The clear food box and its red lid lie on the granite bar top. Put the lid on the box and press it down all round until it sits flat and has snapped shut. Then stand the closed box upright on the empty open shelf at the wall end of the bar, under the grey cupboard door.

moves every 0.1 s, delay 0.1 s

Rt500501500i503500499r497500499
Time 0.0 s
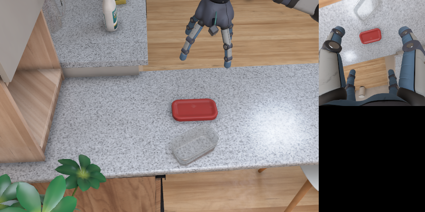C549 R534630420493600501443495582150t500414647i586500647m500586647r414500647e600590409

Rt500503500i514500493r486500493
Rt500523507i516500492r484500492
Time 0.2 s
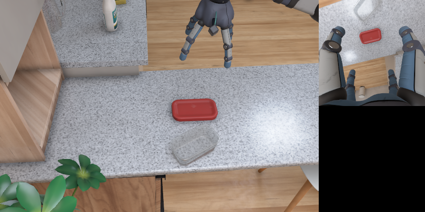C549 R534630420493600501443495582150t500415647i587500646m500586647r413500646e600590409

Rt500527507i514500492r486500492
Rt500527505i512500492r488500492
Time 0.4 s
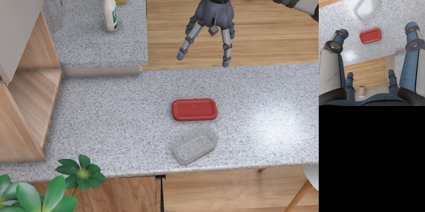C549 R534630420493600501443495582142t500427651i599500641m500586647r401500641e600590409

Rt500531501i510500493r490500493
Rt500533497i509500493r491500493
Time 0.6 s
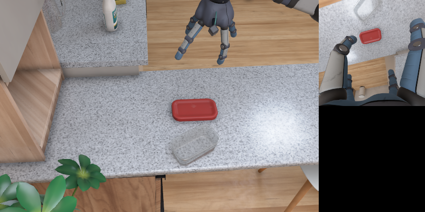C549 R534630420493600501443495582125t500445654i605500636m500586647r395500636e600590409

Rt500532493i506500495r494500495
Rt500532487
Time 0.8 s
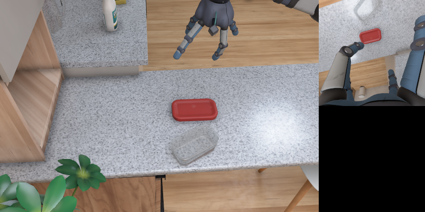C549 R534630420493600501443495582102t500468652i610500632m500586647r390500632e600590409

Rt500530484
Rt500527480
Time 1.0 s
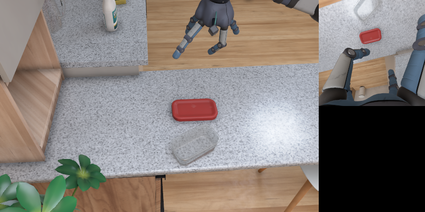C549 R534630420493600501443495582082t500488644i612500631m500586647r388500631e600590409

Rt500523478
Rt500519481
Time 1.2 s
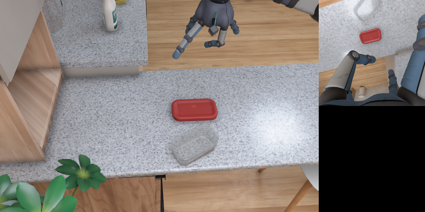C549 R534630420493600501443495582064t500506631i613500630m500586647r387500630e600590409

Rt500515485
Rt500513487 B500499502
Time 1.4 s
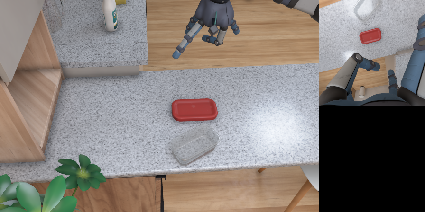C549 R534630420493600501443495582052t500518619i613500630m500586647r387500630e600590409

Rt500509489 B500496506
Rt500505491 B500491512
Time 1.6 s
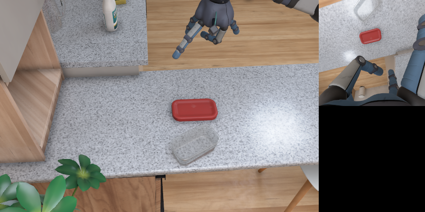C549 R534630419493600501443495582044t500526611i613500630m500586647r387500630e600590409

Rt500501492 B500486518
B500482525
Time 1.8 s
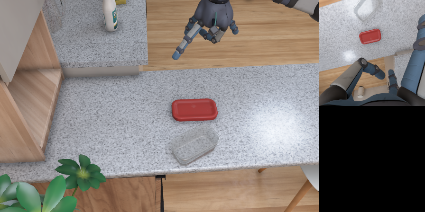C549 R534630419493600501441495581041t500529605i613500630m500586647r387500630e600590409

B500478531
Rt500500499 B500473536
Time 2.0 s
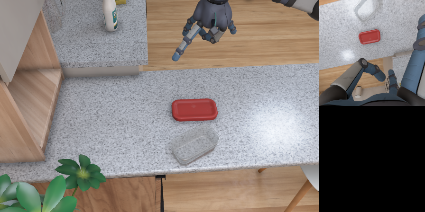C549 R533630418493600501438495578042t500528602i613500630m500586647r387500630e600590411

Rt500500498 B500469542
Rt500499497 B500466547
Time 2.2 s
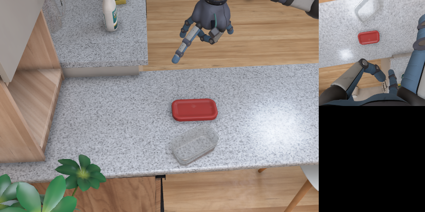C549 R532630417493600500433495574042t500528601i613500630m500586647r387500630e599590414

Rt500499497 B501463552
B501459556
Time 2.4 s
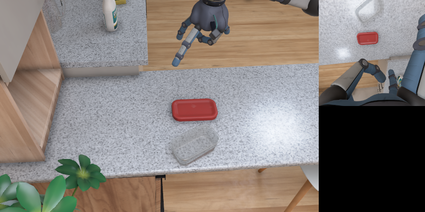C549 R530630415493600500428495569042t500527599i613500630m500586647r387500630e598590417

B501455561
Rt500500499 B501452565
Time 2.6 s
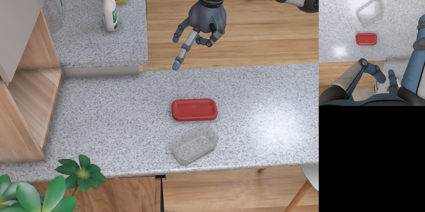C549 R528630413493600499422495562043t500527598i613500630m500586647r387500630e596590421

B502450569
B503448572
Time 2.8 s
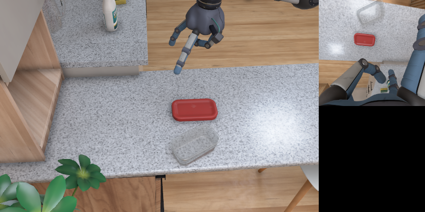C549 R527630411493600499416495554043t500527597i613500630m500586647r387500630e593590425

B503446575
B502444578
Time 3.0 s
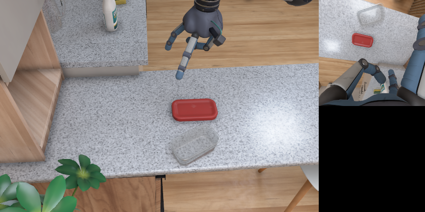C549 R525630408494600498410495544043t500527597i613500630m500586647r387500630e589590429

B502442580
B503441582
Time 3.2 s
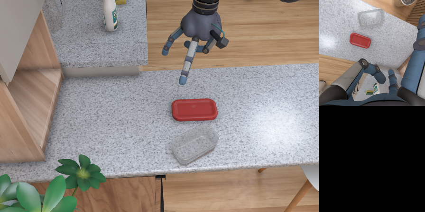C549 R524630404494600497406495533043t500527597i613500630m500586647r387500630e585590433

B503440583
B503439583
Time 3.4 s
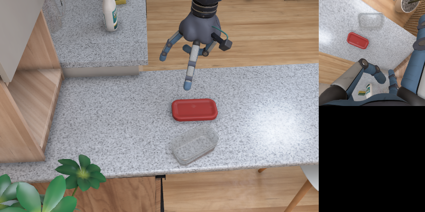C549 R523630400494600497402495521043t500527597i613500630m500586647r387500630e580590437

B503439583
B503439584
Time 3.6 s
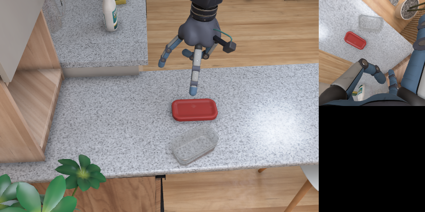C549 R523630397495600496400495508043t500527597i613500630m500586647r387500630e575590440

B503440583
B503441582
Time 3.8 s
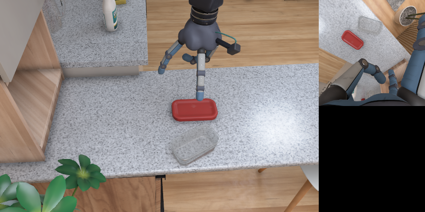C549 R523630393495600495400495495043t500527597i613500630m500586647r387500630e569590442

B503442581
B503443579
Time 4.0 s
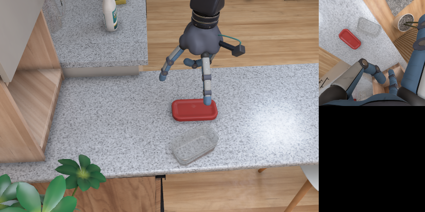C549 R524630389496600495402495482043t500527597i613500630m500586647r387500630e563590444

B502445576
B502447573
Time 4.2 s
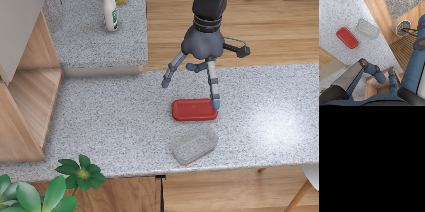C549 R525630385497600494405495471043t500527597i613500630m500586647r387500630e557590445

B502449570
B501451566
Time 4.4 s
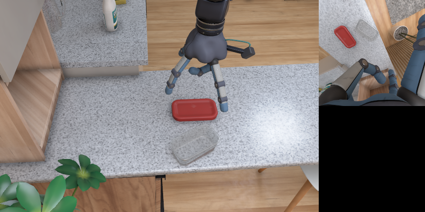C549 R527630382497600494408495460043t500527597i613500630m500586647r387500630e552590445

B501454563
B501458559
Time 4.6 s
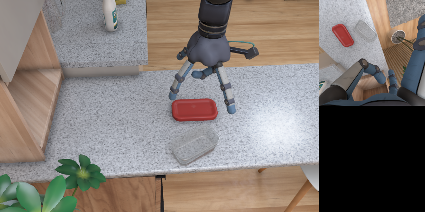C549 R528630380498600494413495451043t500527597i613500630m500586647r387500630e546590445

B501462554
B501465548
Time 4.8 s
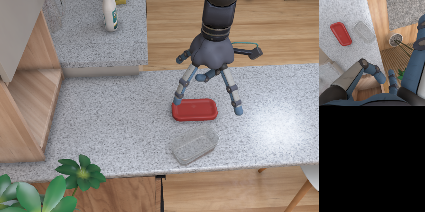C549 R530630377499600493418495444043t500527597i613500630m500586647r387500630e542590444

B500468543
B500472538
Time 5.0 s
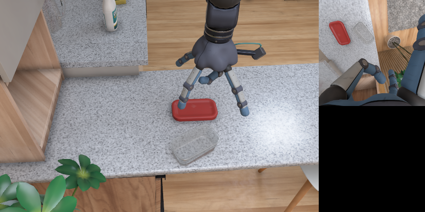C549 R531630376499600493422495438043t500527597i613500630m500586647r387500630e538590443

B500476533
B500481527
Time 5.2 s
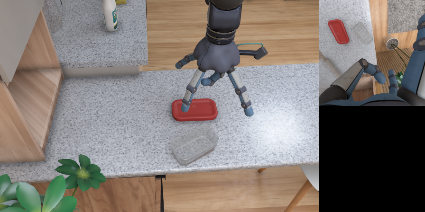C549 R532630375500600493425495434043t500527597i613500630m500586647r387500630e536590442

B500485521
B500489514
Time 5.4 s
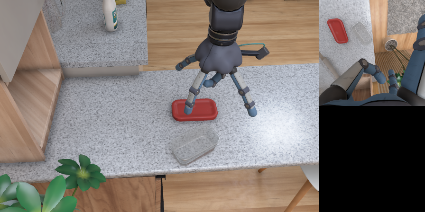C549 R533630374500600493428495431043t500527597i613500630m500586647r387500630e534590441

B500494508
hold
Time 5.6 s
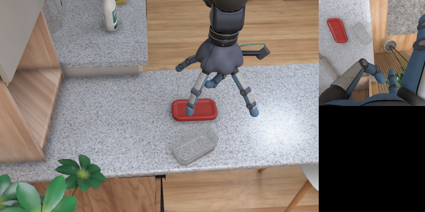C549 R533630373500600493429495429043t500527597i613500630m500586647r387500630e532590440

hold
hold
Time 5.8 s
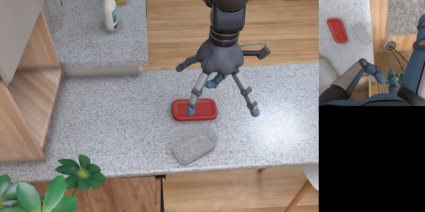C549 R534630373500600493430495429043t500527597i613500630m500586647r387500630e532590440

hold
R500501500
R500506500e500506500
R500513500e500514500
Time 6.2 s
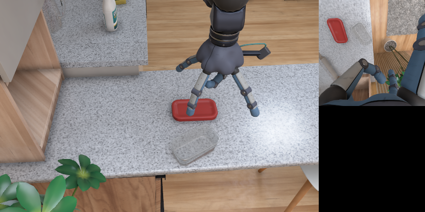C549 R534630373500600493429495429043t500527597i613500630m500586647r387500630e532591440

R500520500e500520500
R500525500e500522501
